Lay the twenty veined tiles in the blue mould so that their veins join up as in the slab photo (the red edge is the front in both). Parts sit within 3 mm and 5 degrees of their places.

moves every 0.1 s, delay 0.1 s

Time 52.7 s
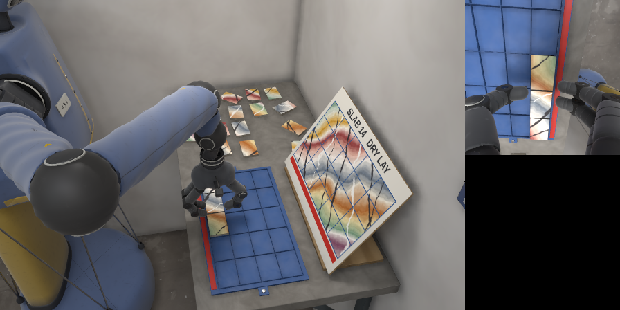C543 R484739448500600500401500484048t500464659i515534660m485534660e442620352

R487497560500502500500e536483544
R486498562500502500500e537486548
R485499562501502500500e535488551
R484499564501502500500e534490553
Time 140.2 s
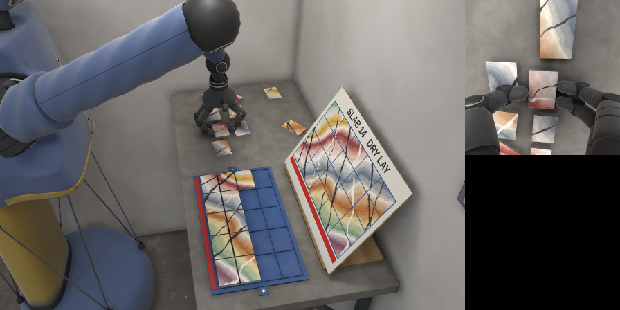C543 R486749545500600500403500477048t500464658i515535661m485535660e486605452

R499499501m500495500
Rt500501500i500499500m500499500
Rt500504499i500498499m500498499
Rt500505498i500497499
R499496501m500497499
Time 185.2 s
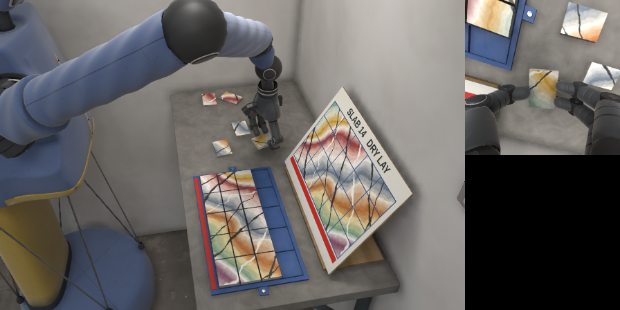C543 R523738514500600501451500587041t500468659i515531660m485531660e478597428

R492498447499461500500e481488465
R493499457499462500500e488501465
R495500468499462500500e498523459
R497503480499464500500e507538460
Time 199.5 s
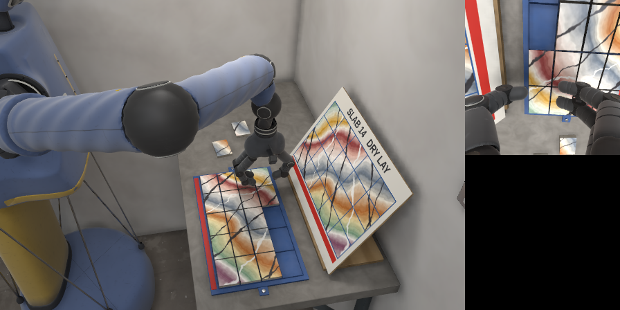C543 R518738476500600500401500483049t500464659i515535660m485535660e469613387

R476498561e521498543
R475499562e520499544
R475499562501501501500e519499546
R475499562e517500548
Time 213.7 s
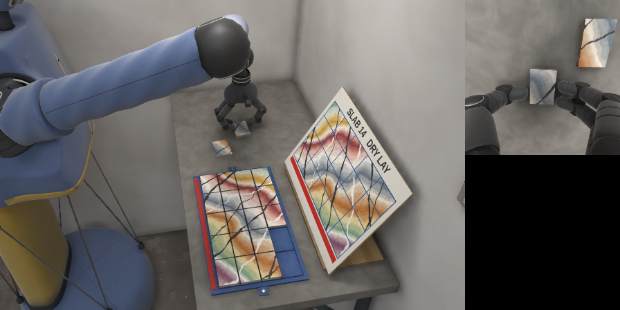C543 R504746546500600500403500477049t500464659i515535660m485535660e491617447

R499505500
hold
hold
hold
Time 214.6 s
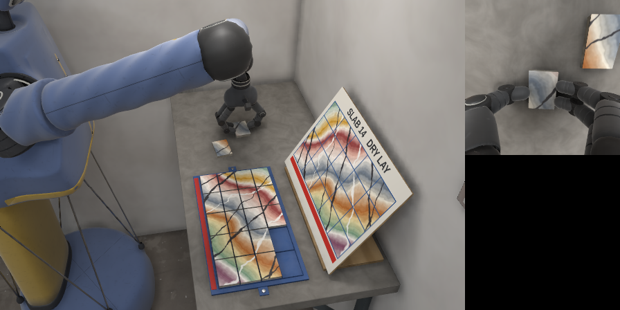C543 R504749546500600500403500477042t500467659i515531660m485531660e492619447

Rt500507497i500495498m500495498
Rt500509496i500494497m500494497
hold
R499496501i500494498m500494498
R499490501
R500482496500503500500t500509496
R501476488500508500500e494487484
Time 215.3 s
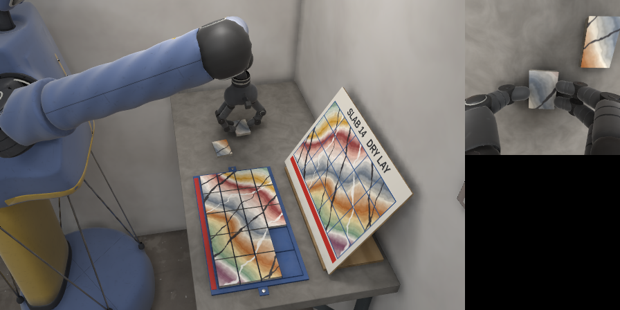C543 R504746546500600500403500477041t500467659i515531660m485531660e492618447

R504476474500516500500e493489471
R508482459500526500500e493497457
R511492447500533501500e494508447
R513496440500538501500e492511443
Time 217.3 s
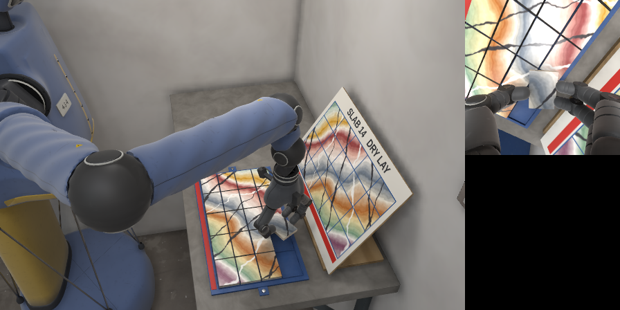C543 R528739429499600501582500558041t500468659i515531660m485531660e452625358

R500509496499529500500e502510498
R499508500499521499500
R499505501499514499500
R499502501500507500500
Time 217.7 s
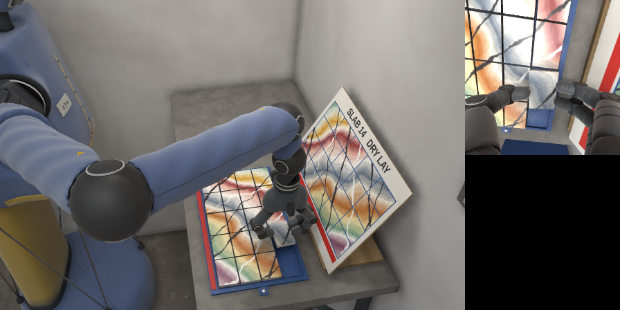C543 R528743427500600500598500522041t500468659i515531660m485531660e451629356

R499499501500502500500
hold
hold
hold
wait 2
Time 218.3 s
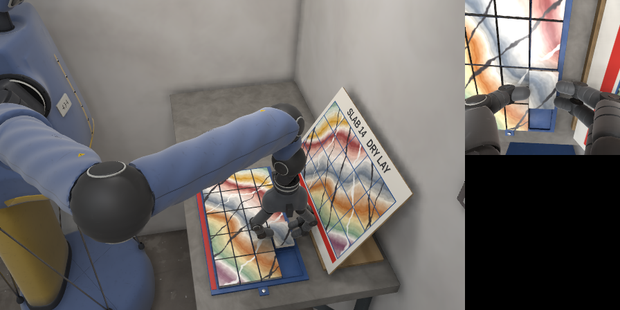C543 R528743427500600500598500518041t500468659i515531660m485531660e452630356

R499501500
R499503500
R499504500
R499504500
R499503501
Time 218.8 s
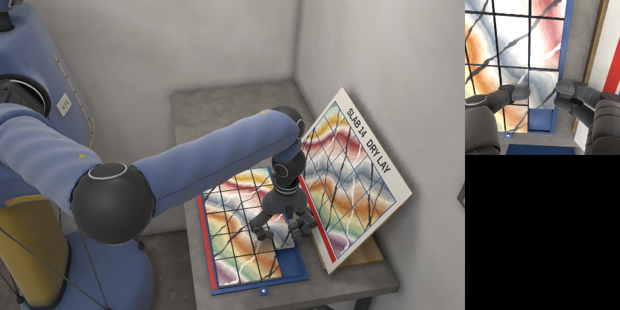C543 R528745427500600500598500518041t500468659i515531660m485531660e452631356

R499501501
hold
hold
hold
Rt500505498i500497499m500497499
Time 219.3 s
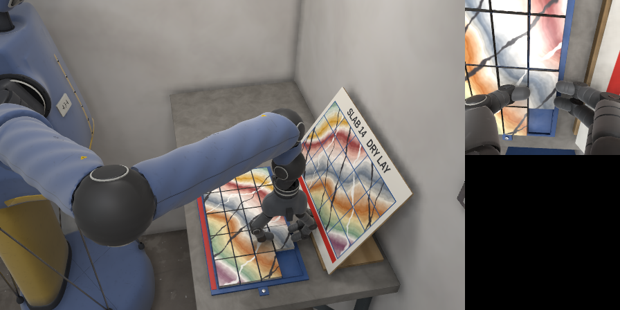C543 R528746427500600500598500518041t500468659i515531660m485531660e452631356

Rt500501500i500499500m500499500
Rt500498500i500502500m500502500
Rt500497500i500503500m500503500
Rt500496500
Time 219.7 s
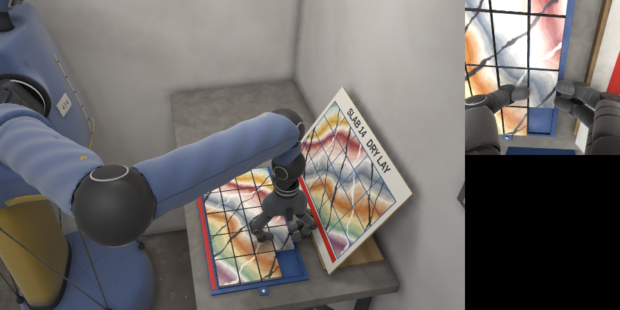C543 R528746427500600500598500518043t500467659i515532660m485532660e452631356

hold
hold
hold
R499496501
R498490501
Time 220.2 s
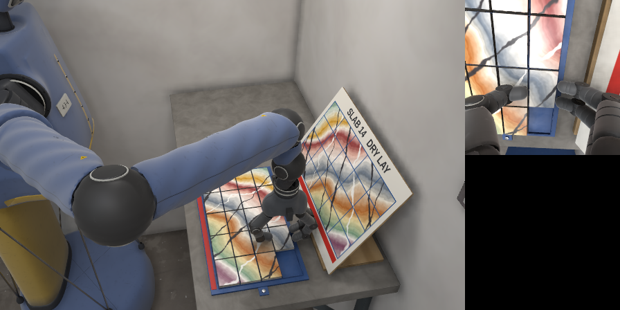C543 R528746427500600500598500518048t500464659i515534660m485534660e452631356

R497483505500497500500
R494479512500492500500e500489504
R489481525500482500500e504486509
R483488539500471500500e510488515
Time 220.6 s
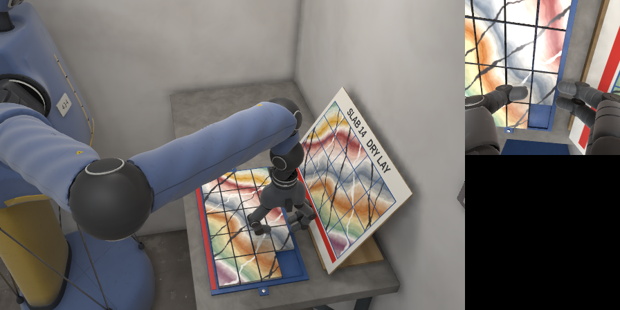C543 R527740430500600500596500527048t500464659i515534660m485534660e451628356

R478496549500463500500e515490520
R475498556500457500500e518489524
R474498559500454500500e521489529
R474498559500455500500e521488531
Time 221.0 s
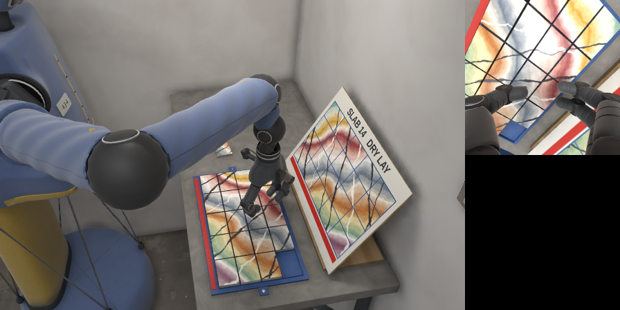C543 R517738452500600500565500576048t500464659i515534660m485534660e457622365

R474499558500456500500e521488533
R474498558501455501500e521489536
R474498558501455501500e520488538
R473499558501455500500e520489541
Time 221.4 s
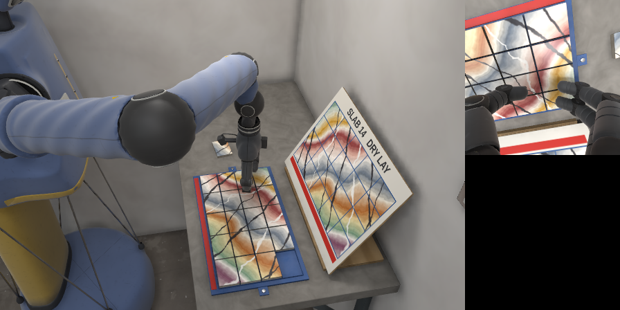C543 R507738477500600499502501600048t500464659i515534660m485534660e467615381

R473499559501455500500e520490544
R474499559501455501500e519491547
R475499556500455501500e517492547
R477499550501455500500e513493543
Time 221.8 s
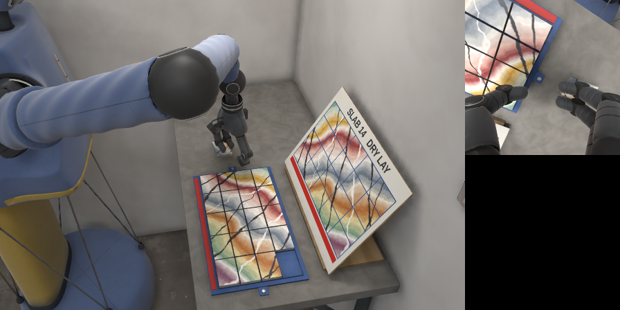C543 R496738502500600499438501579048t500464659i515534660m485534660e476609403

R480499542501455500500e509493536
R485500532501455500500e506494529
R490503521501457500500e504498519
R495507511501461500500e503501510
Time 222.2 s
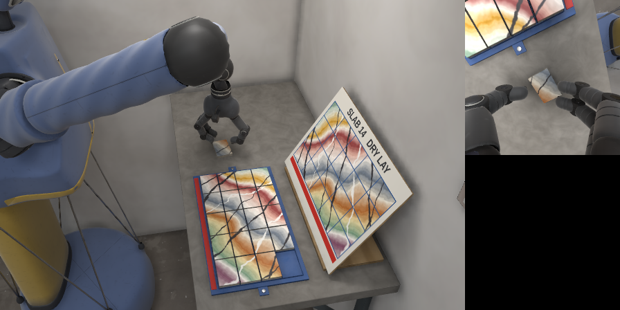C543 R489739519501600499402501522048t500464659i515534660m485534660e481605421

R498510504500467500500e503503506
R499509502500476500500e503504502
R499506502501485500500e502504500
R499503501500492500500e502503498
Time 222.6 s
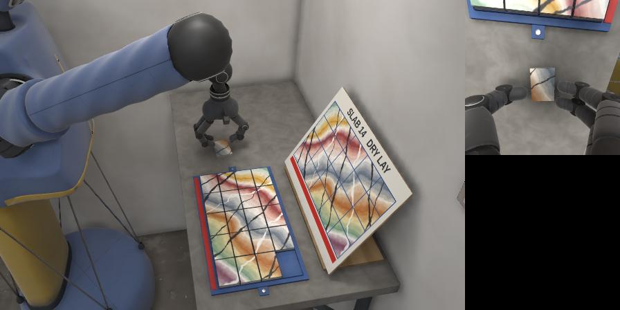C543 R488743521500600500403500477048t500464659i515534660m485534660e482605425

R499500500500497500500
R499499500500499500500
hold
hold
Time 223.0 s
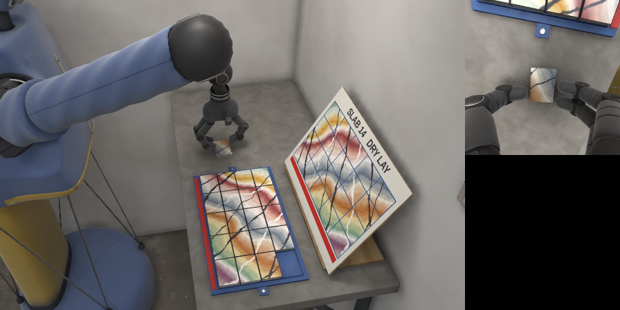C543 R488743520500600500404500472048t500464659i515534660m485534660e482605425

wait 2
R499505501
R498511501
R498512501
R499509501
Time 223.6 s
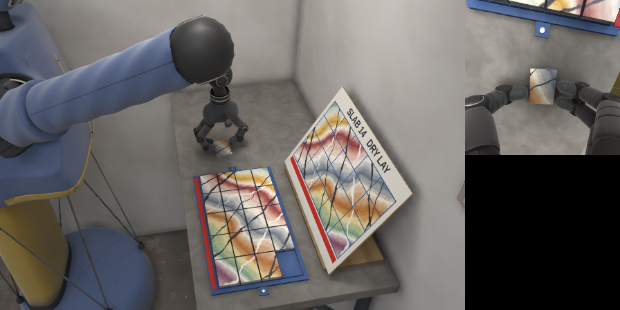C543 R488746520500600500404500473048t500464659i515534660m485534660e483607426

hold
R499501501
hold
hold
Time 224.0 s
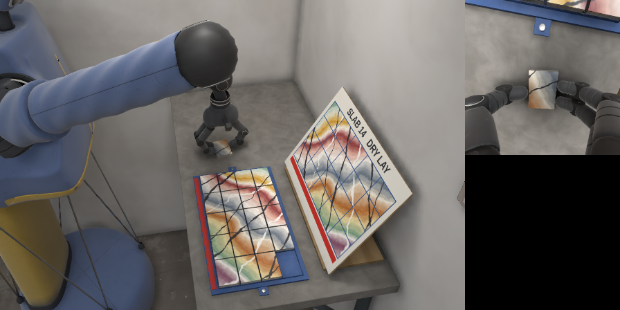C543 R488749520500600500404500473048t500464659i515534660m485534660e484609426

hold
Rt500505500i500496500m500495500
hold
Ri500495500m500495500
Rt500502499i500499499m500499499
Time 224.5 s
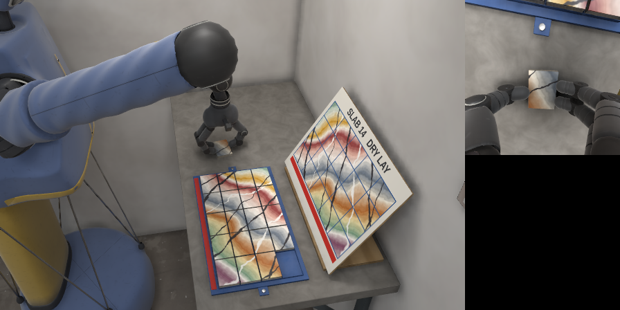C543 R488749520500600500404500473043t500467659i515532661m485532661e484609426

Rt500505498i500498499m500497499
hold
R499496500i500498499m500497499
R499490500
R501482496500503500500i500497499
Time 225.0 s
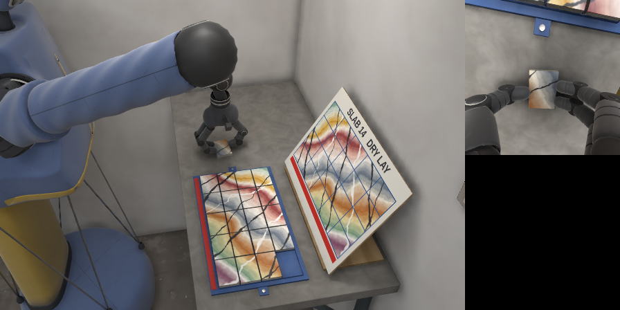C543 R488748520500600500404500473042t500467659i515531660m485531660e484609426

R504475489500508500500t500505498m500496499e488485483
R509476476500517500500e486489471
R514483462500526500500e486500458
R520491449500534500500t500506497i500495498m500495498e485508448
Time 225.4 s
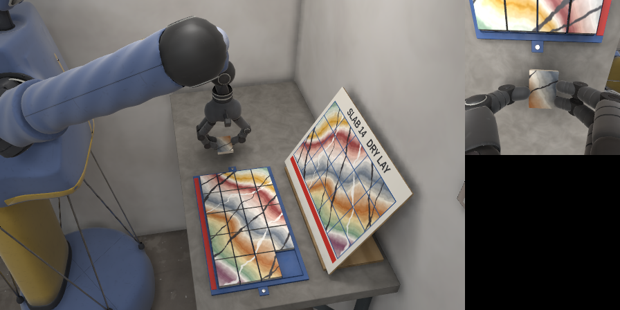C543 R491739513500600500400500491042t500468659i515531660m485531660e479603418

R523497442499539500500e484512446
R523499441499540500500t500507497m500494498e482514447
R523498440499541500500e480514448
R523497441499541500500t500508497i500494498m500493497e478514451
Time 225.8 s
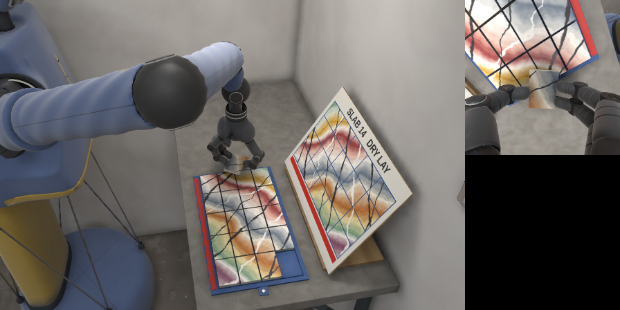C543 R501738487500600501412500547041t500468659i515531660m485531660e471608395

R524498439499541500500e477515454
R524499441499540500500e478516458
R523499440499541500500e478516462
R524499440499541500500e478516464
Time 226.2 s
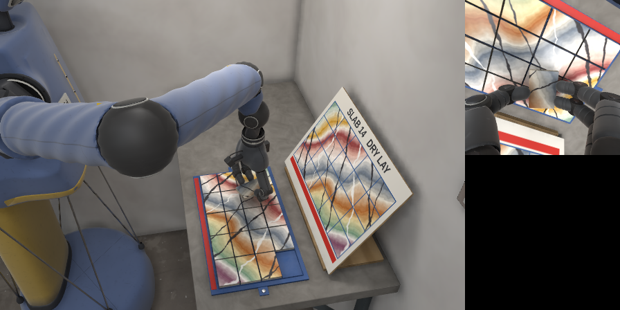C543 R511738460499600501457499590041t500468659i515531660m485531660e461614374

R523498440499540500500e479516469
R524497440498541499500e480516471
R523498440498541499500e482516475
R522498444499540500500e485514480
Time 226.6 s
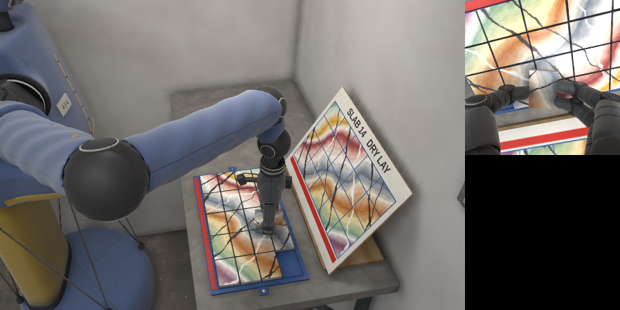C543 R521738434500600501517499598041t500468659i515531660m485531660e451621359

R521498448499541500500e487512483
R518498457499541500500e491512487
R513499469498540499500e495511491
R508502480498539499500e499511495
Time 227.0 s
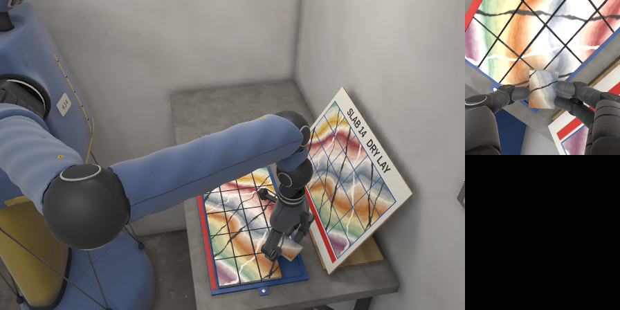C543 R530738412499600501572500569041t500468659i515531660m485531660e444626351

R503506491499535500500e501510497
R501508497499529500500
R500507500499521499500
R499505501499514499500
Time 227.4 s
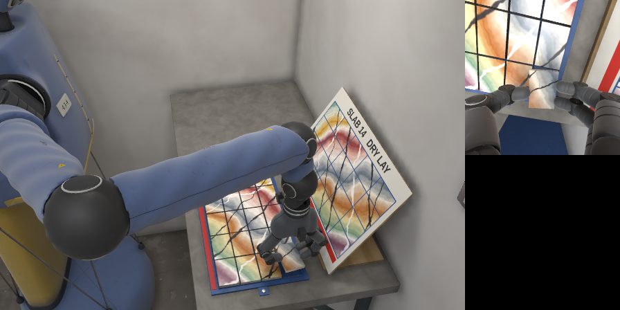C543 R532742408499600500596501527041t500468659i515531660m485531660e444630350

R499503501500508500500
hold
hold
hold
hold
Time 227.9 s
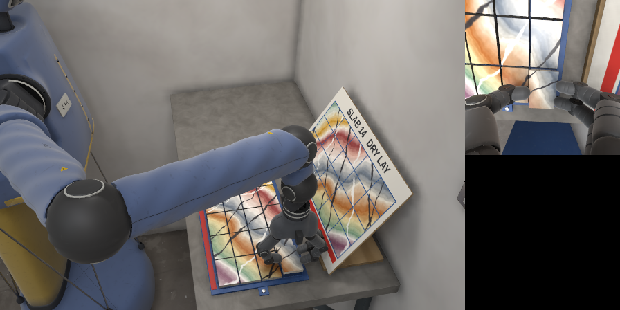C543 R532743408500600500599500517041t500468659i515531660m485531660e444632349

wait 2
R499500501
R499503500
R499504500
R499504500
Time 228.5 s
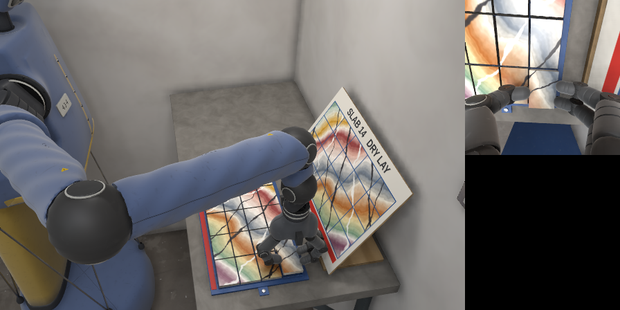C543 R532745408500600500598500517041t500468659i515531660m485531660e444632349

R498503501
R498501501
R499499501
hold
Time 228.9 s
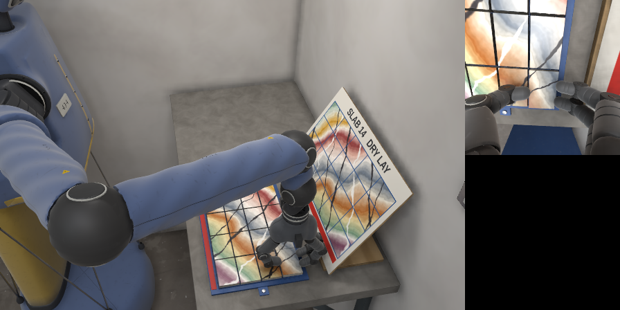C543 R531746408500600500598500517041t500468659i515531660m485531660e445633349

hold
Rt500504498i500497499m500496499
Rt500500501i500499500m500499500
Rt500498500i500502500m500502500
Rt500497500i500503500m500503500
Rt500496500
Rm500502500
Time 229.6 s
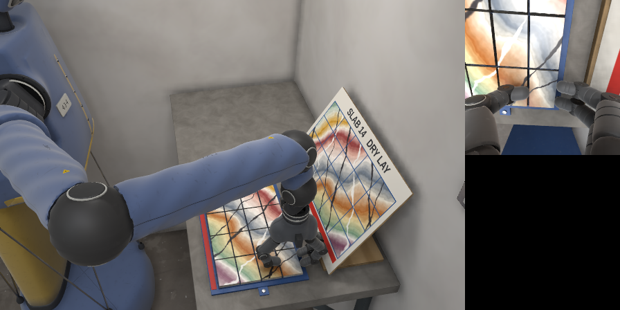C543 R532746408500600500598500517045t500466659i515533660m485533660e445633349

hold
Rt500499500
R499496501
R498490501
R495479503e495491499
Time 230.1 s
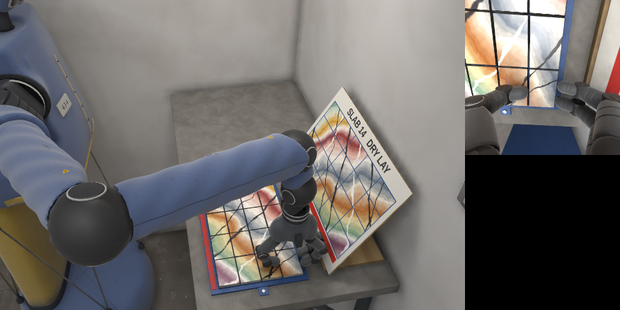C543 R531746408500600500598500517048t500463659i515534660m485534660e445633349

R490465505e491486498
R481455510e487486495
R469452514e483486493
R463454516e482485493
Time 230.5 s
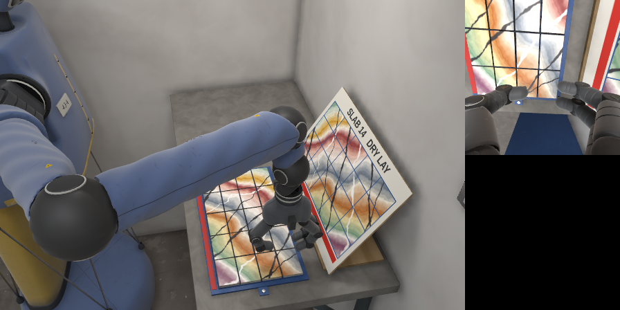C543 R526730410501600500598499517049t500463659i515534660m485534660e440628347

R462457517t500501500e481479496
R468464516e483476499
R474473513e487481500
R482485509e492487501
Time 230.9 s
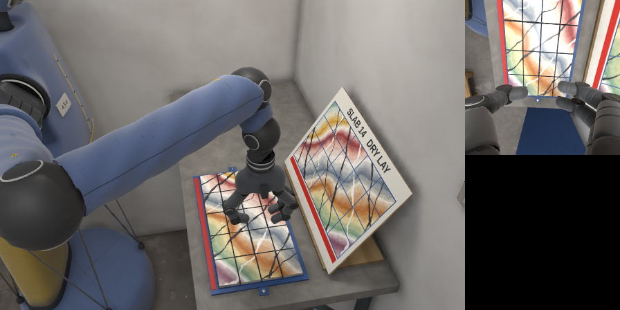C543 R511714417501600500598499517048t500464659i515534660m485534660e431619345

R490493505e496491502
Re497494501
R498498501
hold
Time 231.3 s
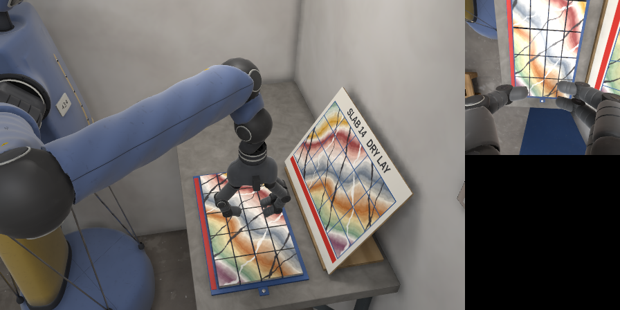C543 R508712418500600500598500517048t500464659i515534660m485534660e428614346

hold
hold
hold
hold
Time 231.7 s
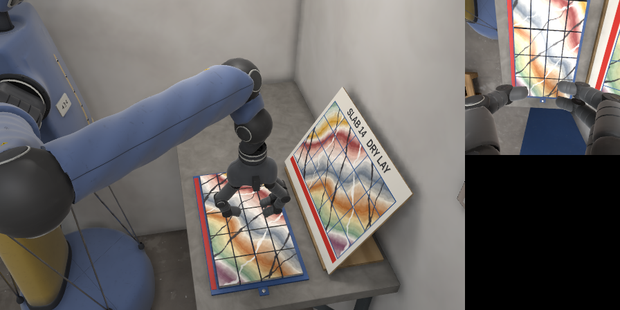C543 R507712418500600500598500517048t500464659i515534660m485534660e428613346

hold
hold
hold
hold
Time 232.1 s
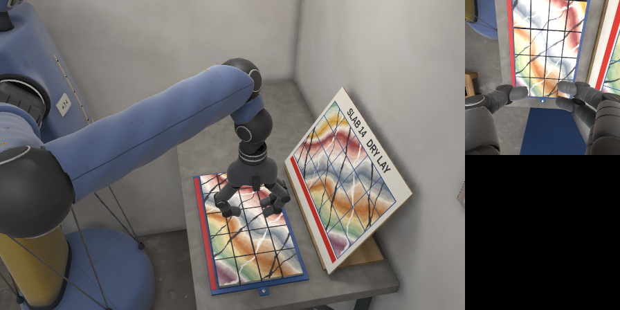C543 R507712418500600500598500517048t500464659i515534660m485534660e428613346

done
